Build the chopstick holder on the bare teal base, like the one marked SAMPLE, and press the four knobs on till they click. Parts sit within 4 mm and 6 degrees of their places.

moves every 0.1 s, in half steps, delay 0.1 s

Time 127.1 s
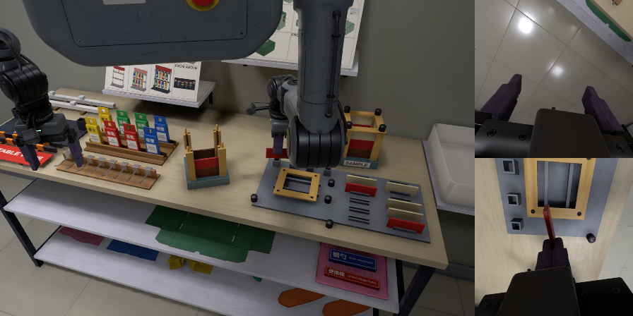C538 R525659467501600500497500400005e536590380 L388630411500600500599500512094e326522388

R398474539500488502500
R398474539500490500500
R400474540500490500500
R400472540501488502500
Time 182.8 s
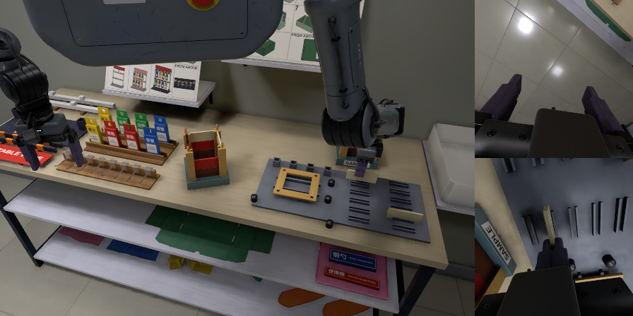C538 R595676459500600501472500404005e552590392 L389630411500600500599500512094e326522388

R411452503498492500500e440510475
R397466502500490500500e443504470
R393472501500488502500
R392474505500488502500
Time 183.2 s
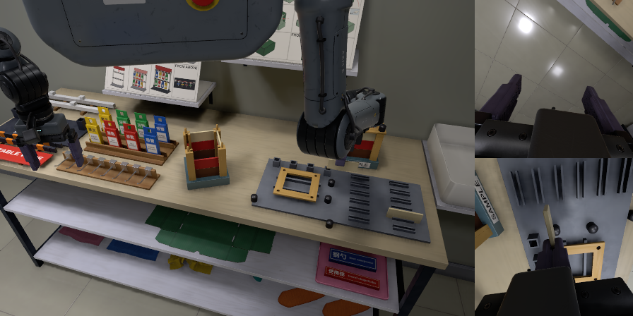C538 R574667460500600500480500402005e539591386 L388630411500600500599500512094e326522388

R394474505500488500500
R394472503500488500500
R394472503500488500500
R394474505500488502500
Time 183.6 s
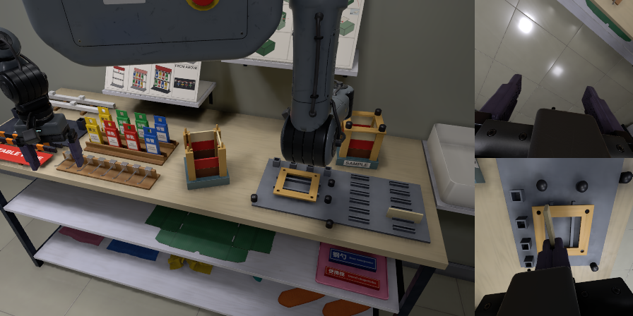C538 R550661461500600500489500401005e532590379 L388630411500600500599500512094e326522388

R396474504500488502500
R394472505500488500500
R394472503500488500500
R396472504500488502500e502504511
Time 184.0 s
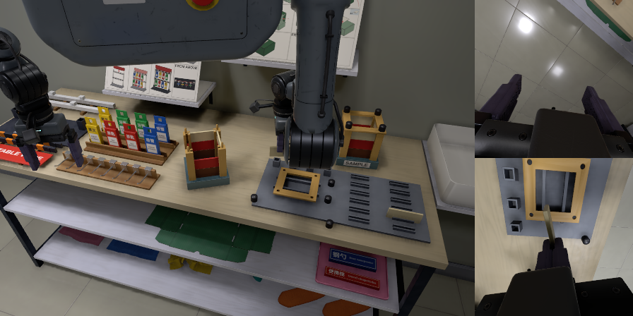C538 R527655462500600500498500400005e533589376 L388630411500600500599500512094e326522388

R394472503500488502500e497506520
R394472505500488500500e496508526
R394474503500488500500
R396474506500488502500
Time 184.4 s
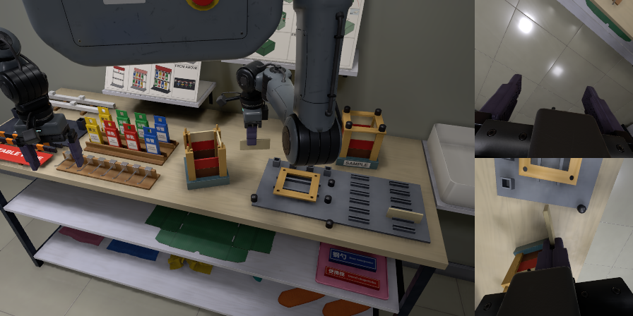C538 R504649463501600500507500400005e533590382 L388630411500600500599500512094e326522388

R396472504500490502500
R394472503500490500500
R396472504500488500500
R402478505500488502500e457502543
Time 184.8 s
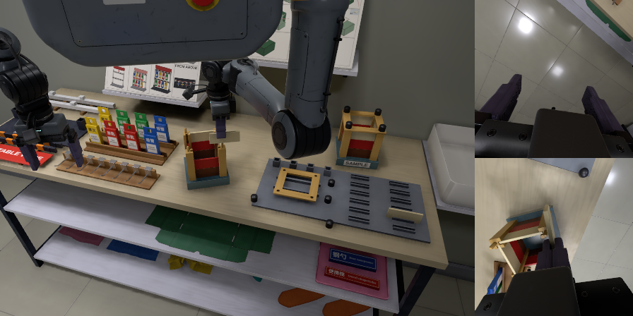C538 R478642464500600500517500401005e528592391 L388630411500600500599500512094e326522388

R432504502500492502500
R467528500
R492524500
R498508501
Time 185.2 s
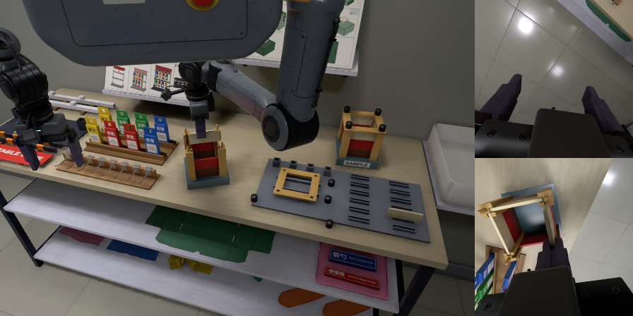C538 R471646464500600500519500402005e526592397 L389630411500600500599500512094e326522388

hold
hold
R502512500
R502524500500498500500
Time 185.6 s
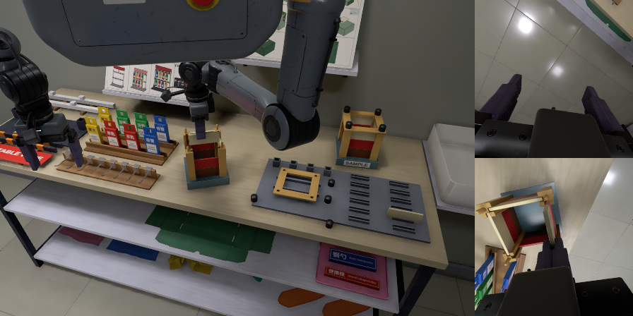C538 R471647464500600500519500402005e527592398 L388630411500600500599500512094e326522388

R502526500
R502524500
R502520500
R500516500
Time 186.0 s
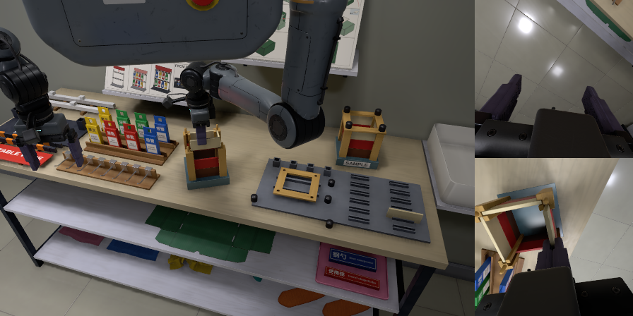C538 R471652464500600500520500402005e530593400 L388630411500600500599500512094e326522388

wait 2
R500500500
hold
R500504500
R500518500
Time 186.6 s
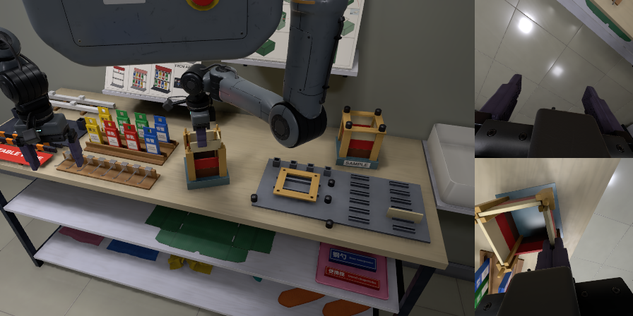C538 R471653464500600500520500402005e531593401 L388630411500600500599500512094e326522388

R500534500
R500536500
R500530500e511500507
R500518498e506500499
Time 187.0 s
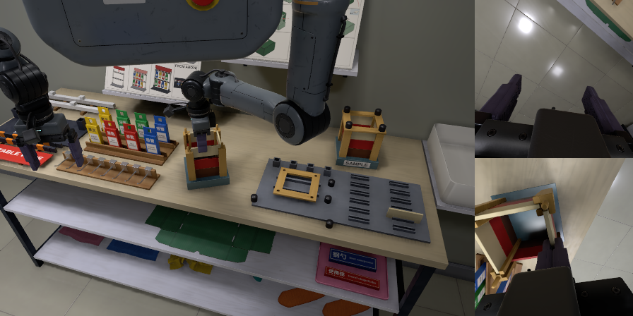C538 R471660464500600500520500402005e534593404 L388630411500600500599500512094e326522388

Re502500499
hold
hold
R500502500500500500512
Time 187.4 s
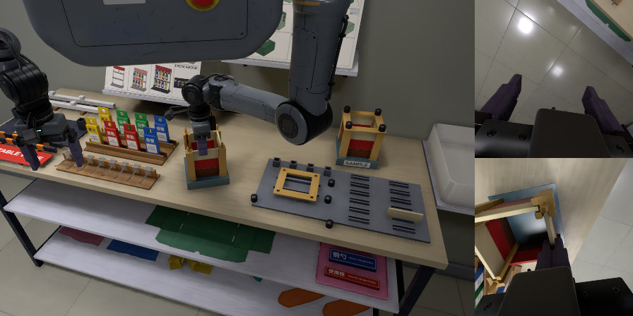C538 R471661464500600500520500402005e534593404 L388630411500600500599500512094e326522388

hold
hold
hold
hold
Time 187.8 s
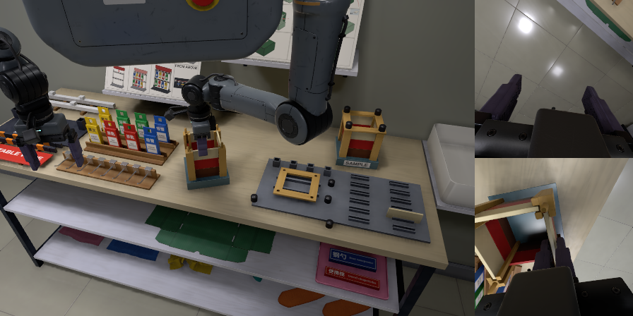C538 R471661464500600500520500402017e534593404 L388630411500600500599500512094e326522388

hold
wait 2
R500472500500500500503
R505444497
R527438490500504500500
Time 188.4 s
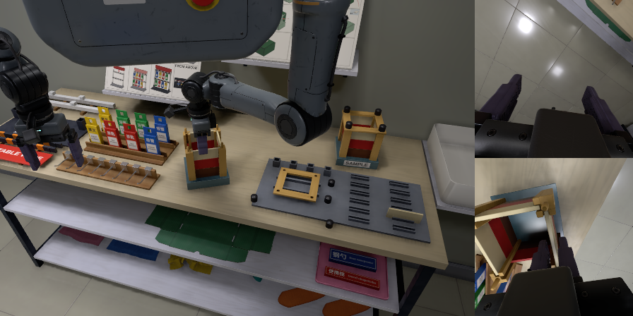C538 R472653464499600500520500402020e532593401 L388630411500600500599500512094e326522388

R555448485499506498500
R582478477499508498500
R595508472500508500500
R604522470500510500500
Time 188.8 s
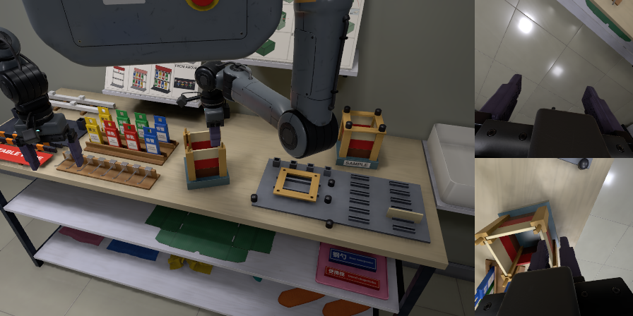C538 R487650459500600500515500401020e537591386 L388630411500600500599500512094e326522388

R604524472500510500500
R601522473500510500500
R602522471500510498500
R602522471500510498500
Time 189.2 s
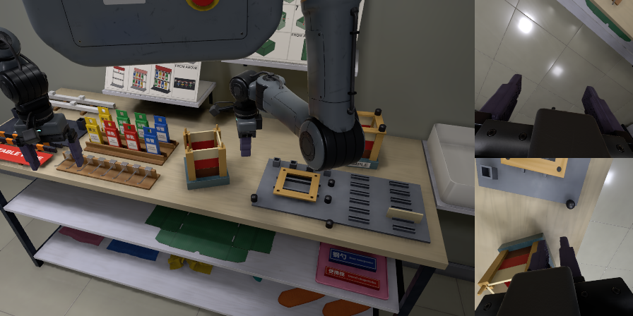C538 R513655452500600500506500400020e543587372 L388630411500600500599500512094e326522388

R604522472500510500500
R602522471500510500500e488482458
R600522471500510500500e489486470
R603522473500510498500e482490479
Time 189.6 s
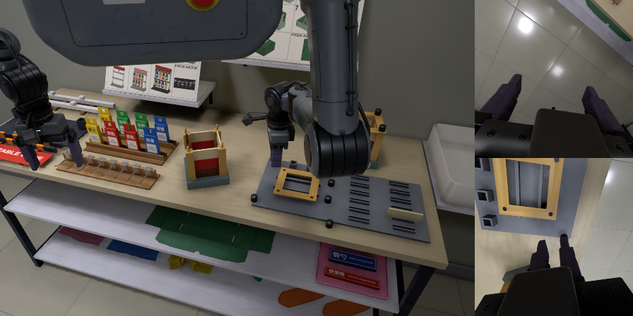C538 R533660446500600500499500400020e540583363 L388630411500600500599500512094e326522388

R602522471500510498500e479496487
R600522471500508500500e482502498
R601520473500508500500e490504508
R603520473500510500500e503506513
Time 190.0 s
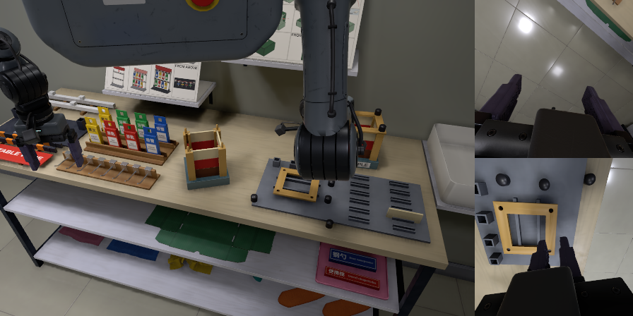C538 R555665440500600500492500400020e535583362 L388630411500600500599500512094e326522388

R602522471500510500500
R604522472500510498500
R604520472500510498500
R602520471500510500500
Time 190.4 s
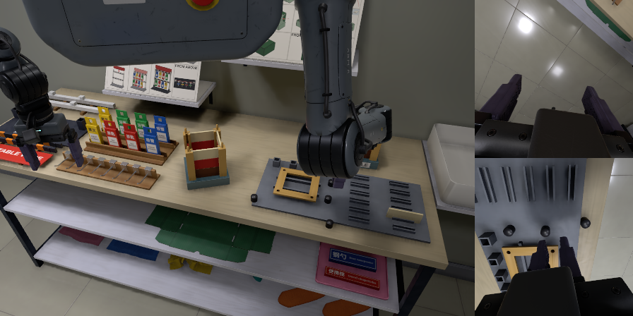C538 R578669433500600500485500401020e541584365 L388630411500600500599500512094e326522388

R601522473500510500500e553500517
R602522471498510500500e560496515
R604520470498510500500e560494517
R601520473500510498500e561490519
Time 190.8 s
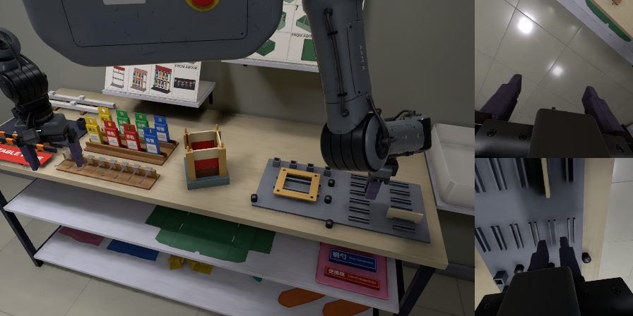C538 R603675426499600500476500403020e553584370 L388630411500600500599500512094e326522388

R597520474500510498500
R580516476500508500500
R558510483
R529506492500502500500
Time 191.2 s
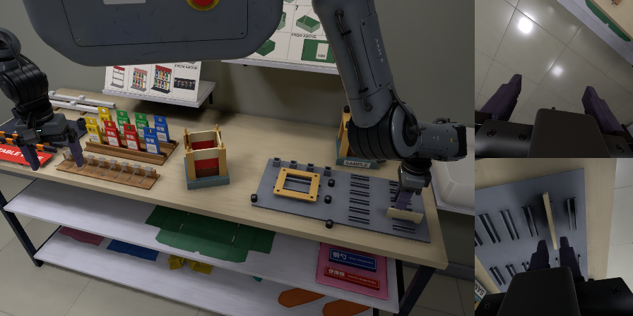C538 R618678422499600500472500404020e564581374 L389630411500600500599500512094e326522388

R509502498
hold
hold
R498518500
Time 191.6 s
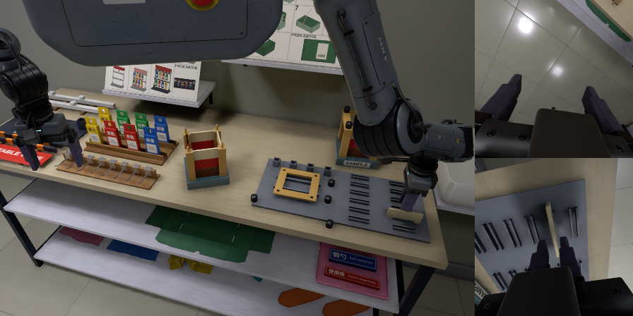C538 R620678422499600500471500404020e565581374 L388630411500600500599500512094e326522388

R496534499
R496536499
R499530498
R500518500
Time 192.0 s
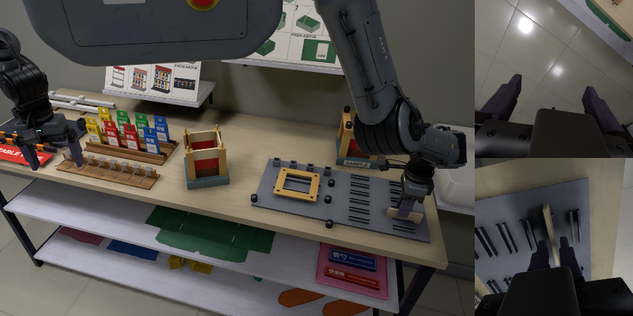C538 R619685421499600500471500404020e566582377 L388630411500600500599500512094e326522388

R500506500
hold
hold
R500500500500500498480
hold
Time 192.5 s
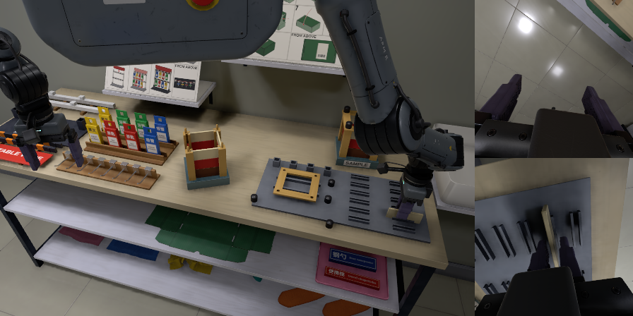C538 R619686421500600500471500404020e566582376 L388630411500600500599500512094e326522388

R500500500500500500500
hold
hold
hold
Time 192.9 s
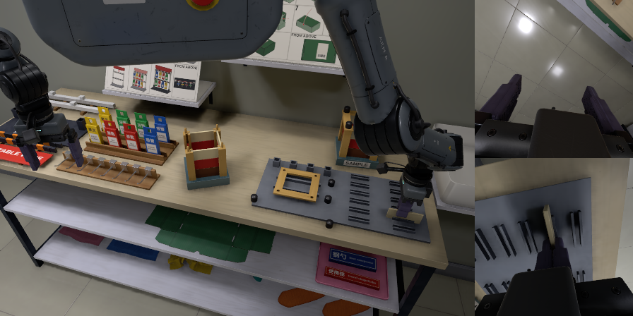C538 R619686421500600500471500404005e566582377 L388630411500600500599500512094e326522388

R498486500
R498460500
R483446504500492500500
R454452513500478502500
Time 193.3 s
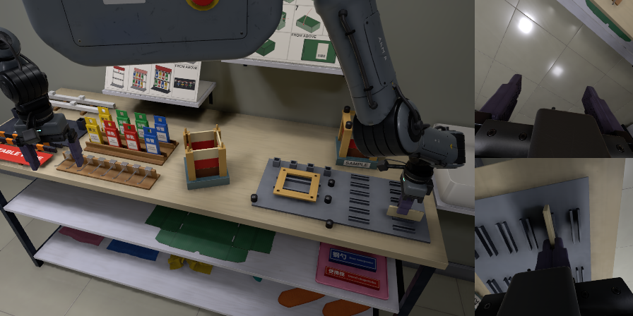C538 R619680421500600500472500404005e563582373 L388630411500600500599500512094e326522388

R431464522500468502500
R424474525500464500500
R424480525500464500500
R425482523500464502500
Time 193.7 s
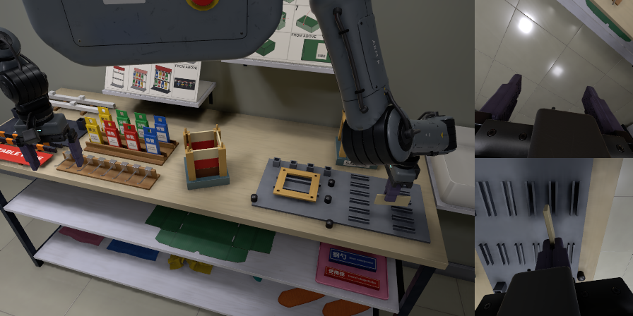C538 R604673426501600500495500400005e557582368 L388630411500600500599500512094e326522388

R424482525500464502500e486496482
R425480523500464500500
R425480523500464500500
R424480525500464502500
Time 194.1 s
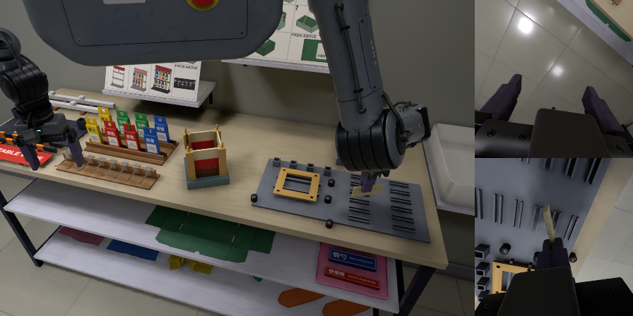C538 R587668431500600500523500403005e553581364 L388630411500600500599500512094e326522388

R425480523500464502500
R425482523500464500500
R425482523500464500500
R424480525500464500500
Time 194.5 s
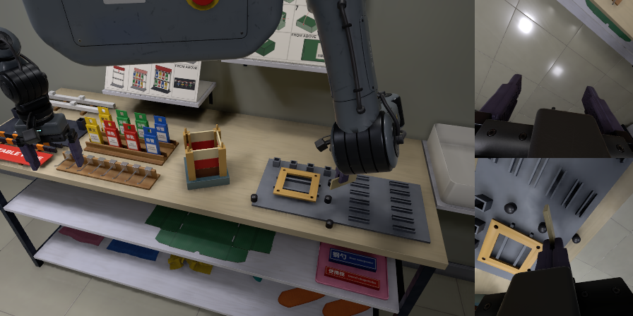C538 R570664437500600500549499413005e551581363 L388630411500600500599500512094e326522388

R422478526500464502500
R417478527500464502500
R413478528500464500500
R409478527500464500500e461518524
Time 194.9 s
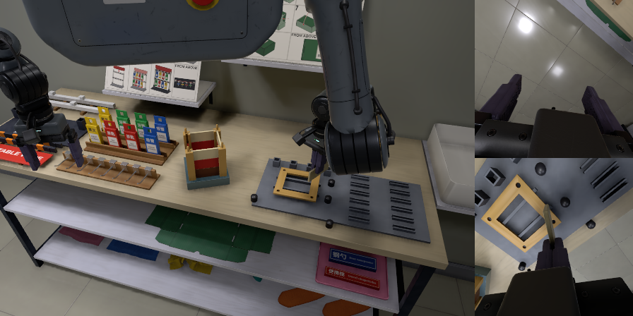C538 R552659442500600500571500430005e547584367 L388630411500600500599500512094e326522388

R405476528500464502500e426524525
R402474532500466502500e412520522
R400474531500466500500e429510514
R400474531500468500500e455508516
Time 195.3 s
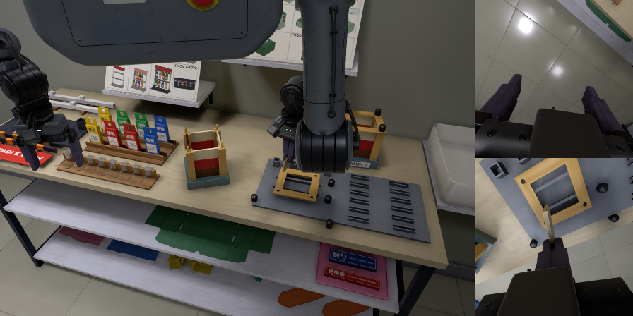C538 R531654449500600500588500452005e531587371 L388630411500600500599500512094e326522388

R402474532500470500500
R402474532500470500500
R402474532500470500500e475508535
R400474529500472502500e472508539
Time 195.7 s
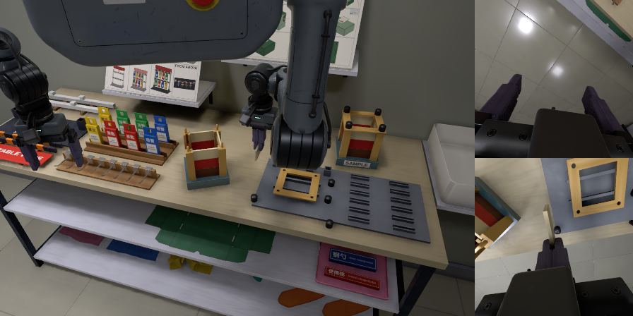C538 R509648456500600500597500474005e525589378 L388630411500600500599500512094e326522388

R400474529500474502500e463508544
R400474531500476500500e468508548
R400472531502476500500e481506551
R402474532501474502500e485504554
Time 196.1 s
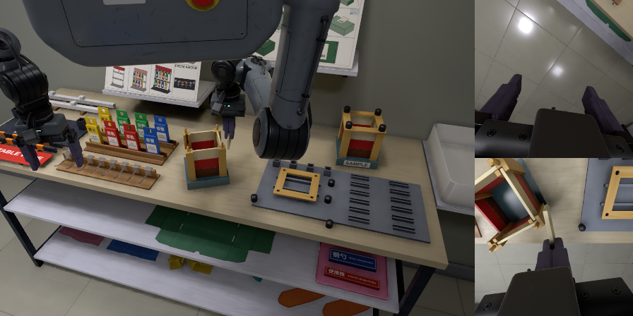C538 R484641464500600500600500496005e518591389 L388630411500600500599500512094e326522388

R402474532500474502500e482502557
R402474532500474500500e481502563
R413490526500478500500e491500562
R436518519500484502500
